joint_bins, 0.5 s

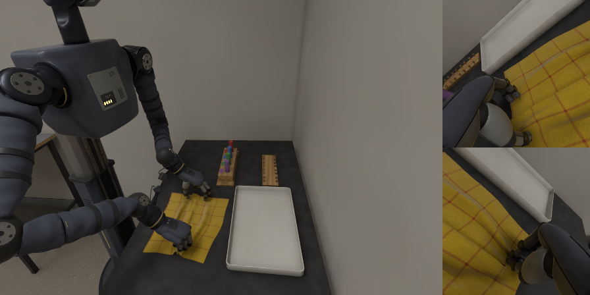R joints 36 49 -93 110 -4 -55 85, 387 -163 16, 0 -1 -100, 98 20 0, 0, tips 14 45 121, 23 44 123, 5 44 123, -10 43 56, -22 42 51. L joints -6 18 -52 110 -29 -77 70, 336 67 19, 0 -1 -100, -98 -21 0, 60, tips 15 -9 125, 24 -85 126, 6 -84 125, -10 -40 66, -22 -39 60. Torso joints 823. Camera 714 -588 685, -31 81 -50, 95 32 -7

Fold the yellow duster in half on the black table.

128 128 128 128 128 128 128 0 128 128 128 128 128 128 128 128 128 128 128 128 128 128 128 128 128 128 125 127 131 129 139 128 125 128 128 132 128 128 132 128 128 128 128 128 128 128 128
